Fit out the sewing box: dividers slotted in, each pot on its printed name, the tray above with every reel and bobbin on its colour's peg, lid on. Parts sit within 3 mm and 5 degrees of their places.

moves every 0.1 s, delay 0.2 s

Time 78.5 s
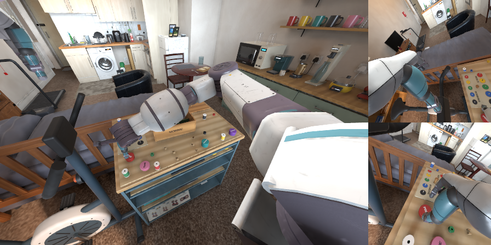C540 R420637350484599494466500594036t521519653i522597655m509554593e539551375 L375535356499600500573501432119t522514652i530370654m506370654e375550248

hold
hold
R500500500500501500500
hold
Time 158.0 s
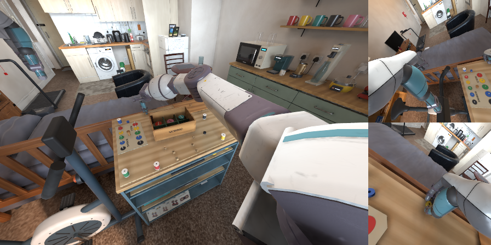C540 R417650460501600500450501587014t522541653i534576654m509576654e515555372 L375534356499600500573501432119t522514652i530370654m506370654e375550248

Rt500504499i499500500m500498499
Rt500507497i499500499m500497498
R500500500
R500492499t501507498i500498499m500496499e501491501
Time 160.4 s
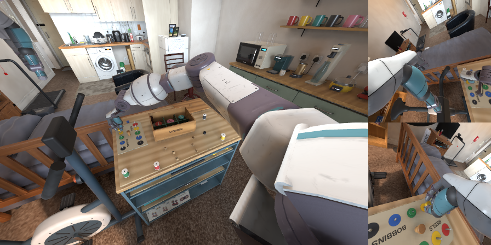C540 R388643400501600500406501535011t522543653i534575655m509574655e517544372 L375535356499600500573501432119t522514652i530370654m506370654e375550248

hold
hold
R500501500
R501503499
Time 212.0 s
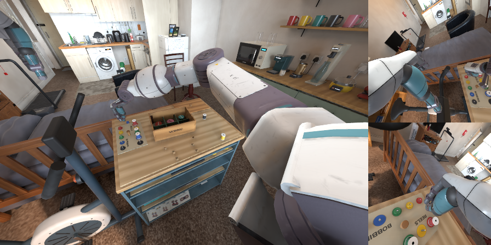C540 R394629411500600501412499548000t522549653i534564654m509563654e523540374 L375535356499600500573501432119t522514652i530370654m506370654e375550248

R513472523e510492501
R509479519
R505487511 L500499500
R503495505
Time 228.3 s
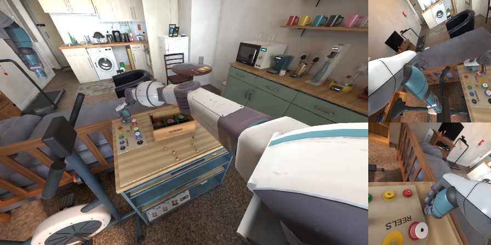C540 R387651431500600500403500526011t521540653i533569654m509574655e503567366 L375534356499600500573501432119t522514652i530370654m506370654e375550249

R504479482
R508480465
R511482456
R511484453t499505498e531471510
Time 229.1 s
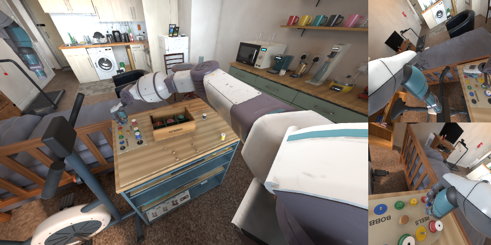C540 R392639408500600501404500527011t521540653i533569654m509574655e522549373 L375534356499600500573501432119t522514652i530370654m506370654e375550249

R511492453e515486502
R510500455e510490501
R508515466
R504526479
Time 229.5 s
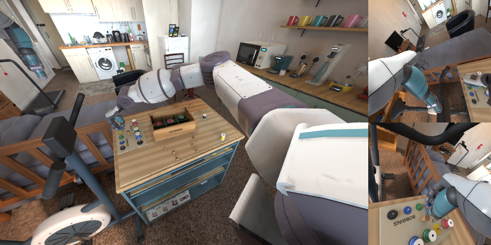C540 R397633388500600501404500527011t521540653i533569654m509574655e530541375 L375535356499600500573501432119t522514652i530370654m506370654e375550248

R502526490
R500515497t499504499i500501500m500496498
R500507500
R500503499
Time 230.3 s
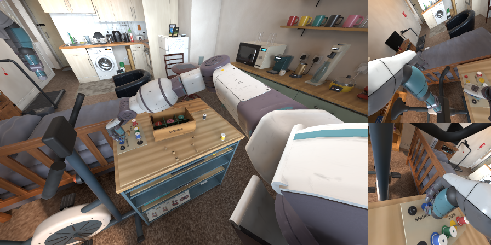C540 R399644377501600500404500526012t521540653i533570654m509574655e531545375 L375534356499600500573501432119t522514652i530370654m506370654e375550249

hold
hold
hold
R500502500
R500505501
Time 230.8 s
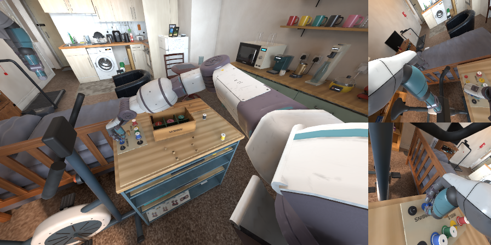C540 R399644377501600500404500526011t521540653i533569654m509574655e531546375 L375535356499600500573501432119t522514652i530370654m506370654e375550248

R499506502
R498505502
R499505501e496499500
R500505500
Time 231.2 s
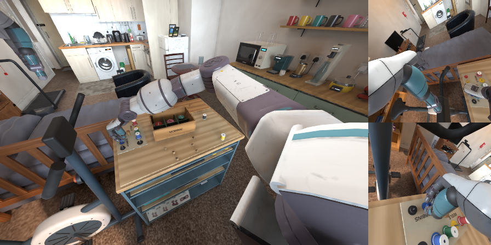C540 R399646378501600500404501526011t521540653i533569654m509574655e530546375 L375535356499600500573501432119t522514652i530370654m506370654e375550248

R500505499
R500505499
R500500500t500506499 L500501500
hold
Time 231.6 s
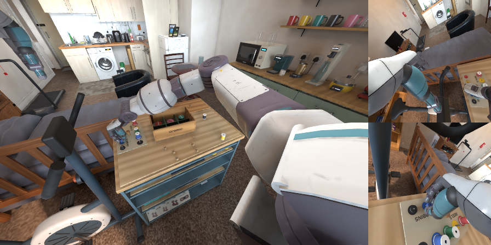C540 R399647378501600500404500526012t520540653i533569654m509574654e529546375 L375534356499600500573501432119t522514652i530370654m506370654e375550249

Ri500499500
L500500500
hold
hold
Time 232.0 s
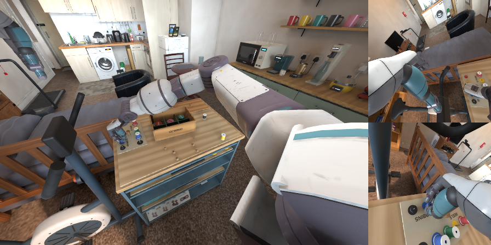C540 R399647378501600500404501526011t521540653i533569654m509574654e530546375 L375534356499600500573501432119t522514652i530370654m506370654e375550248

R500497499t500504499
R500495499
R499495499
R499498498
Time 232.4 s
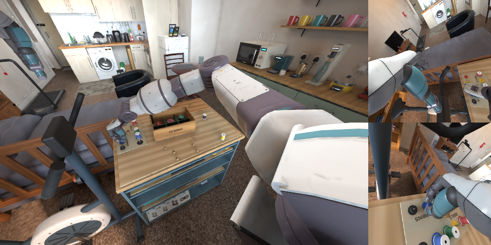C540 R399646378501600500404500526011t521540653i533569654m509574654e530546375 L375534356499600500573501432119t522514652i530370654m506370654e375550248

hold
hold
hold
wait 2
R500501500
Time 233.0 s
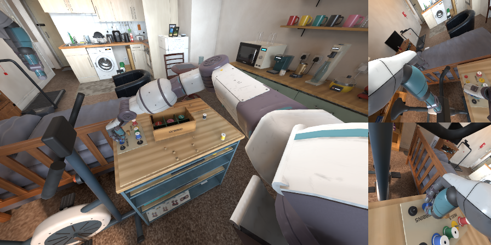C540 R399645377501600500404500526012t521540653i533569654m509574654e530545375 L375534356499600500573501432119t522514652i530370654m506370654e375550248

R499503501
R499505502
R499506501
R500506500
R500505500
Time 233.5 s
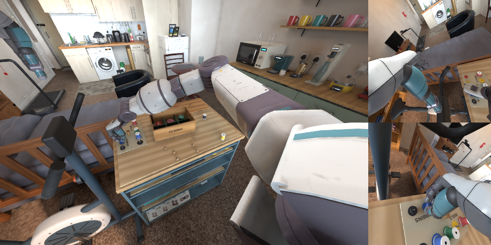C540 R398646378501600500404501526012t521540653i533569654m509574654e529546375 L375534356499600500573501432119t522514652i530370654m506370654e375550248

R500504500
R500504500
R500505500
R500505501
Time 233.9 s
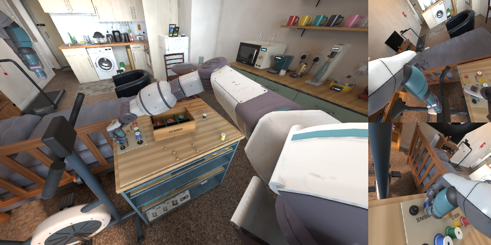C540 R398648378501600500404501526012t521540653i533569654m509574654e529547375 L375534356499600500573501432119t522514652i530370654m506370654e375550248

R500499501t500505499
hold
Rm500496499
hold
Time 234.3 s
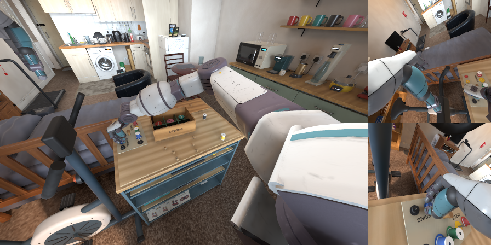C540 R398649378501600500404501526011t521540653i533569654m509574654e529548374 L375534356499600500573501432119t522514652i530370654m506370654e375550248

hold
hold
R500501500t499504499
R500502500
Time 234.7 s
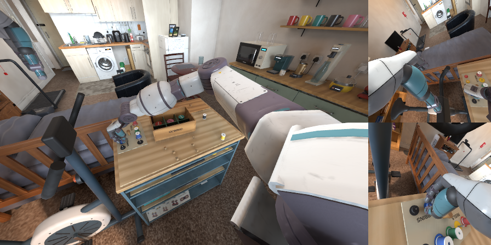C540 R398649378501600500404500526011t521540653i533569654m510574655e529548375 L375534356499600500573501432119t522514652i530370654m506370654e375550248

R500504500
R500505500
hold
R500500500t499505499
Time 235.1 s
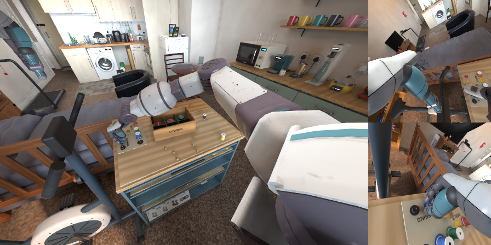C540 R398649378500600500404500526011t521540653i533569654m510574655e529548375 L375534356499600500573501432119t522514652i530370654m506370654e375550249

hold
hold
hold
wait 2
Rt500504499m500497499
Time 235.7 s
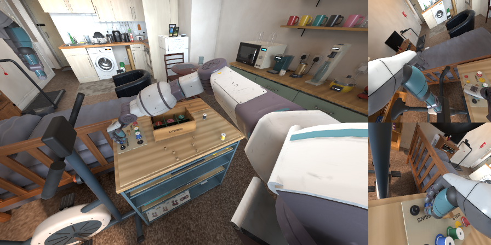C540 R398649378501600500404501526011t521540654i533569654m510574655e529548374 L375534356499600500573501432119t522514652i530370654m506370654e375550248

Rt500501500m500499500
Rt500499500i500501500m500501500
R501500500
Rt500499500i500502500m500501500
Rt500499500i500502500m500501500
Rt500496500i500503500m500503500
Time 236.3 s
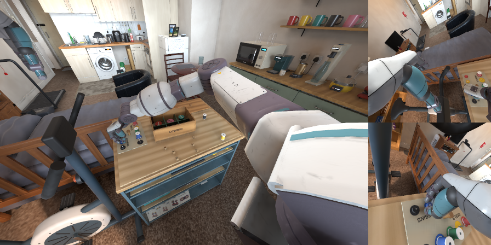C540 R398649378501600500404501526014t521539654i533569654m510575655e529548374 L375534356499600500573501432119t522514652i530370654m506370654e375550248

Ri500503500m500503499
hold
Rt500499500m500501500
Rt500501499i500503500
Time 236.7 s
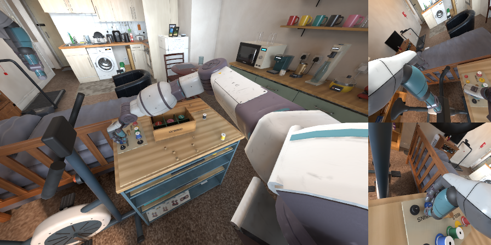C540 R399649378501600500404500526019t521536654i533572654m510578655e529548374 L375534356499600500573501432119t522514652i530370654m506370654e375550248

Rt500503499i500504500m499499500
Rt500503500i500503501
Ri500502501
hold
R500497500
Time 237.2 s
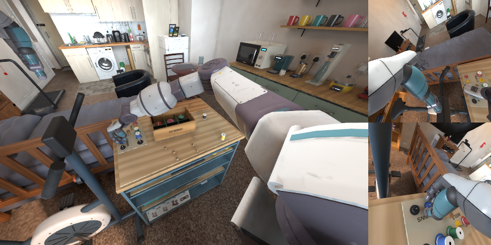C540 R399649378501600500404500526020t521537653i534577655m509578655e529548374 L375534356499600500573501432119t522514652i530370654m506370654e375550248

R500488500
R500476501
R501460501e508479501
R506451500500499500500e514474501
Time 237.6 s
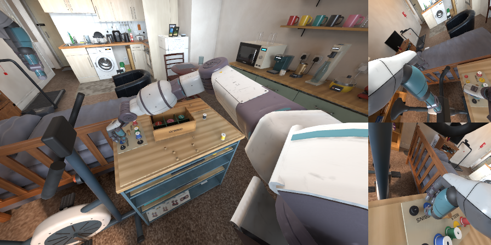C540 R399646377500600500404500526019t521538653i533577655m509578655e530548374 L375534356499600500573501432119t522514652i530370654m506370654e375550248

R518452501500496500500e525475501
R533463502499492499500t500498500i500502500m500502500e538483501
R545478505499489500500t500495500i500506500m500505500e549494501
R553490505499488500500t500494500i500506500m500506500e553502499
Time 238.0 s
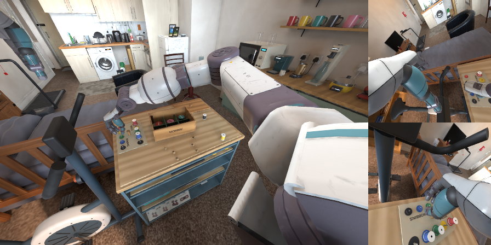C540 R404627378500600501403500523019t521538653i533577655m509578654e537539375 L375535356499600500573501432119t522514652i530370654m506370654e375550249

R556496505499487499500e556503496
R555493505499487500500
R556497504499487499500
R556497504499487499500
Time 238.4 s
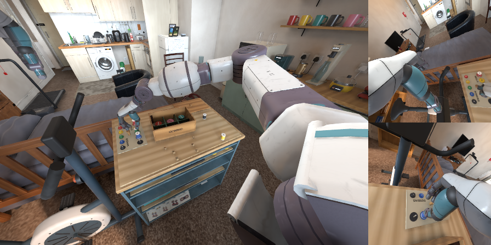C540 R426622380500600501400500505031t521532653i533584655m509584654e559537374 L375534356499600501573501432119t522514652i530370654m506370654e375550248

R555498505499487499500
R556499505499487499500e547506485
R556499505499487499500e543506484
R556500504499487499500e541504483
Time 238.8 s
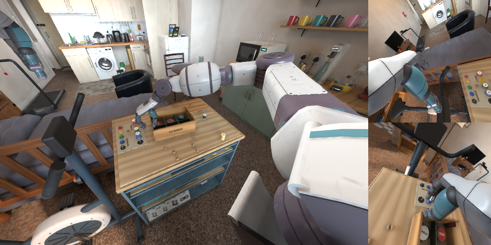C540 R449620382500600500401500485032t521532653i533584655m509584655e581541370 L375534356499600500573501432119t522514652i530370654m506370654e375550248

R556502504499487499500
R555503505499488499500
R556505505499488499500
R556506505499487499500
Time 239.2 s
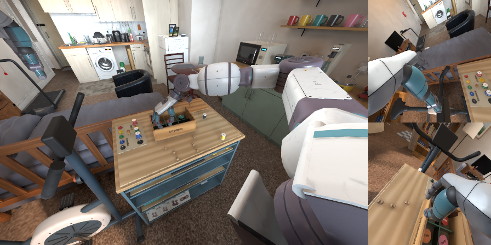C540 R473620383499600500406500467032t521532653i533584655m509584655e600543362 L375534356499600500573501432119t522514652i530370654m506370654e375550248

R556507505499487499500
R555508505500487499500
R555510505500487499500
R555511505499487498500
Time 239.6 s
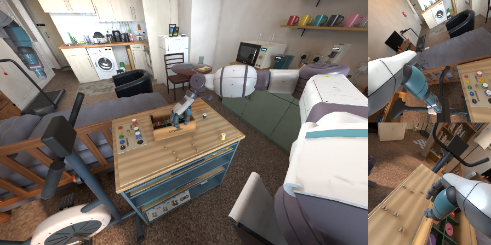C540 R497622385499600500413499450032t521532653i533584655m509584655e614545353 L375534356499600500573501432119t522514652i530370654m506370654e375550248

R555512505499487498500
R555513505499487499500
R555513505500487499500
R555513504500487498500
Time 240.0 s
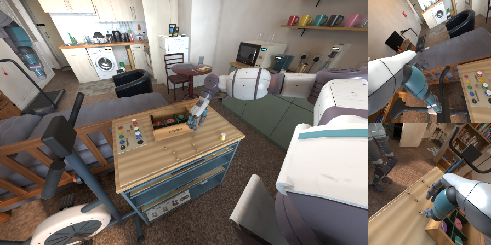C540 R520626387499600500425499434032t521532653i533584655m509584655e624547345 L375534356499600500573501432119t522514652i530370654m506370654e375550248

R555513504500488498500e513503486
R554513504499488498500e512504487 Le501501501
R551512505499488498500
R543509505500490499500
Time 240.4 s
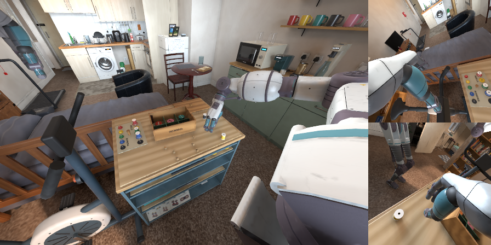C540 R544631388499600500438499422032t521532653i533584655m509584655e632547338 L375534355499600500573501432119t522514652i530370654m506370654e375549248

R530509502500493499500
R517504501500496498500
R508502501500498498500
R504502501500499499500
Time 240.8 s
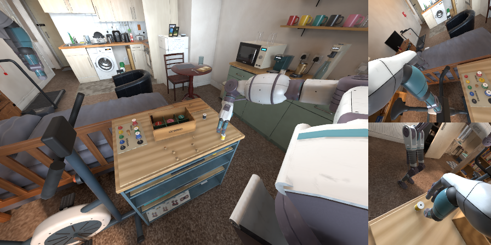C540 R559635390499600499449499414032t521532653i533584655m509584655e635548334 L375534356499600500573501432119t522514652i530370654m506370654e375551249

hold
hold
hold
hold
hold
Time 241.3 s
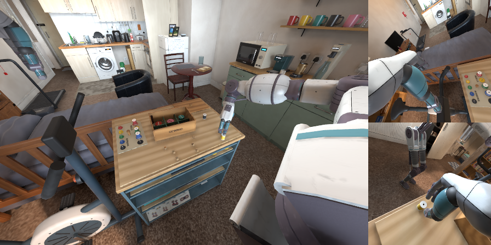C540 R561636390500600499450499413032t521532653i533584655m509584655e635548334 L375534356499600500573501432119t522514652i530370654m506370654e375550249

R502506497
R503513494
R504518494
R503519495t500504500i500497500m500498500
R501518497t500507500i500494500m500495500
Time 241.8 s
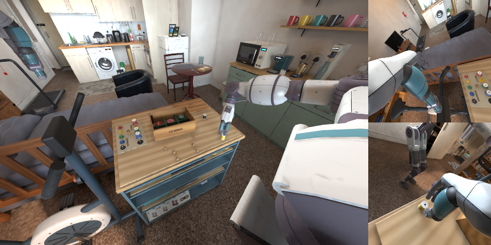C540 R561638389500600499450499414032t521532653i533584655m509584655e636548334 L375534356499600500573501432119t522514652i530370654m506370654e375550249

R500513499
R500507500t500506500i500494500m500495500
Rt501500500m500495500
Rt501503499i500498499m500499499
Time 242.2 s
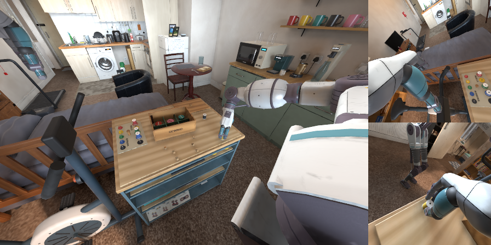C540 R562646387500600499450499414022t521537654i534579655m509580655e635548335 L375534356499600500573501432119t522514652i530370654m506370654e375550249

Rt501507498i499497499m500498499
Rt501512496i499497498m500498498
Ri499496499
R500498500t500509498i499494499m500496499
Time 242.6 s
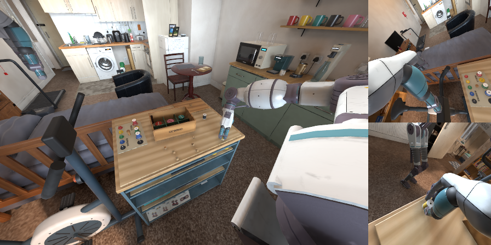C540 R562646388500600499450499413020t522538653i534577655m509579654e635548335 L375534356499600500573501432119t522514652i530370654m506370654e375550249

R500490500
R500479500i499493498e506502494
R500464500i500495498e510503489
R500452500e509502488
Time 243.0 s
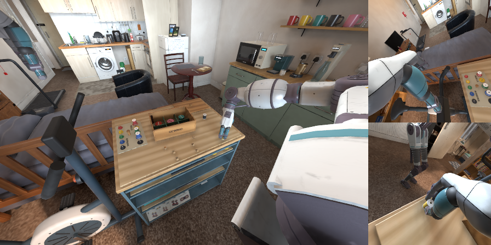C540 R562645387500600499450499414019t521539653i533577655m509579654e635548334 L375534356499600500573501432119t522514652i530370654m506370654e375550249

R499446500e508501490
R496447500
R484453503500502500500
R470463505499503499500
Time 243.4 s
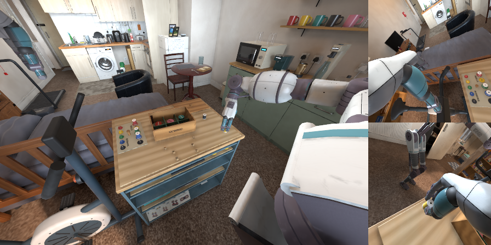C540 R562626388500600500450500414018t521539653i534577655m509579655e639549330 L375534356499600500573501432119t522514652i530370654m506370654e375551249

R456480507499504499500
R448495509499505500500
R445503509500506500500
R445505509500506501500
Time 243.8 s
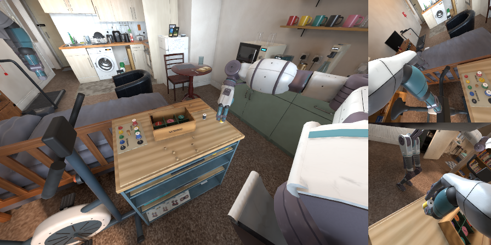C540 R550610390501600500446500416018t521539653i534577655m509579655e635548334 L375534356499600500573501432119t522514652i530370654m506370654e375551249

R445505509500506501500
R446505509500506501500
R445505509501506501500
R445505509501506501500
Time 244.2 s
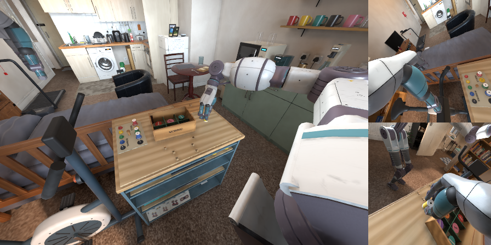C540 R527612393501600499439500421018t521539653i534577655m509579655e623546347 L375534356499600500573501432119t522514652i530370654m506370654e375551249

R445505509501506501500e465497524
R445505509501506501500e463495523
R445504509501506501500e461495522
R446505508500506501500e461497520
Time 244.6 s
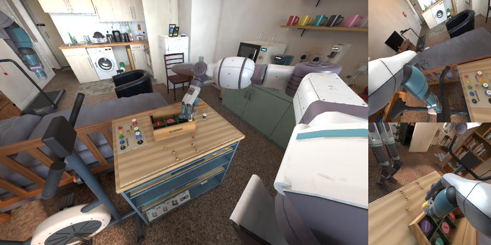C540 R504614397501600499433500426018t521539653i534577655m509579655e608545357 L375535356499600500573501432119t522514652i530370654m506370654e375551249

R446505508500506501500e459498519
R445505509501506501500e459500517
R445505509501506501500e458499515
R445506509501506501500e456500514
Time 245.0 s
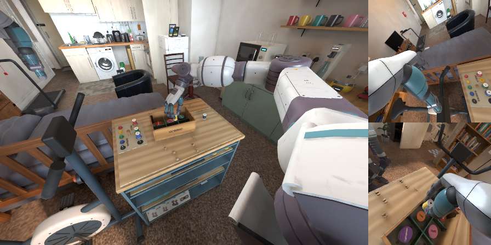C540 R481615401502600498427500432018t521539653i534577655m509579655e591543366 L375534356499600500573501432119t522514652i530370654m506370654e375550249

R445505509501506501500e456501512
R445506508501506501500e453502511
R445504509501506501500e452501509
R445504509501506501500e451501507
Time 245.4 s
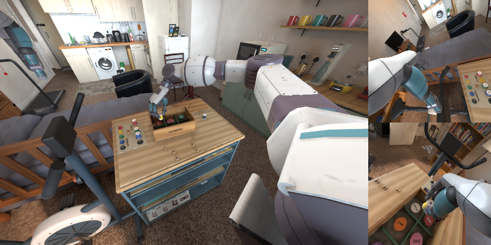C540 R458617404501600499421500439018t521539653i534577655m509579655e572543373 L375534356499600500573501432119t522514652i530370654m506370654e375551249

R446507508501506501500e451504505
R446507509501506501500e451504502
R447511509502506501500
R451519508501507500500
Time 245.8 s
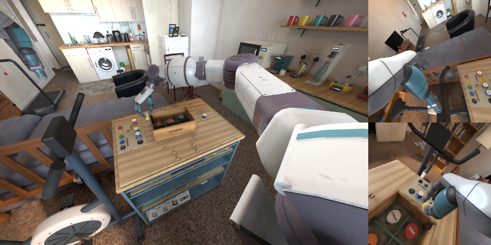C540 R435619408501600498416500446018t521539653i534577655m509579655e551544375 L375534356499600500573501432119t522514652i530370654m506370654e375551249

R463531506501507500500
R476537504501506501500e476516497
R489530502502504501500
R497518501
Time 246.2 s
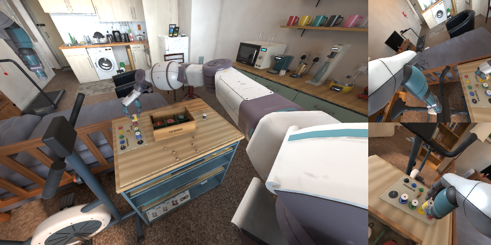C540 R415627411502600498411501454018t521539653i534577655m509579655e531549375 L375535356499600500573501432119t522514652i530370654m506370654e375551249

R500509500501501501500
R500506500
R500503500500501500500
Rt502509498m500495498
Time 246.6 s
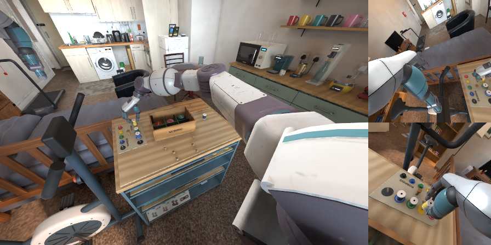C540 R411636412501600499410500457018t521539653i534577655m509579655e527552374 L375534356499600500573501432119t522514652i530370654m506370654e375550249

hold
R500500500
hold
hold
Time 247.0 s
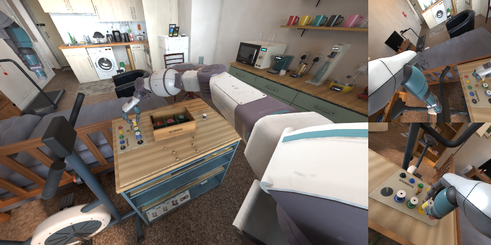C540 R411636412501600499409500458018t522539653i534577655m509578654e528553374 L375535356499600500573501432119t522514652i530370654m506370654e375551249

hold
R500501501501500500500
R501503501501500501500
R501504501501500501500
R500505501
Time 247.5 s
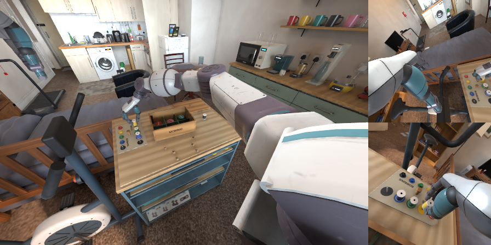C540 R411637412501600500409501458018t522539653i534577655m509578654e527553374 L375535356499600500573501432119t522514652i530370654m506370654e375551249

R498505501
R499505500
R500505500
R500505500
